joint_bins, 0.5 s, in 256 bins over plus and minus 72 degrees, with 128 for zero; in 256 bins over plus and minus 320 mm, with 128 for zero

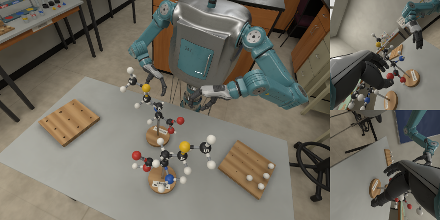R joints 29 31 -30 127 63 -76 -58, 405 -70 148, 49 20 -85, -24 97 8, 88, tips 15 -5 125, 24 98 126, 7 98 125. L joints 43 59 -22 121 89 -62 -16, 456 198 266, 24 -27 -93, -48 81 -35, 33, tips 15 -23 124, 24 -71 125, 6 -71 125. Torso joints 352. Base. Camera 918 338 779, -54 -35 -77, -59 81 5

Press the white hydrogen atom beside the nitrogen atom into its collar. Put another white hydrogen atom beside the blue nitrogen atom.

147 112 110 127 100 113 133 233 128 128 128 128 128 128 128 128 128 53 148 183 119 150 155 88 88 128 128 128 128 128 128 128 128 128 128 128 128 128
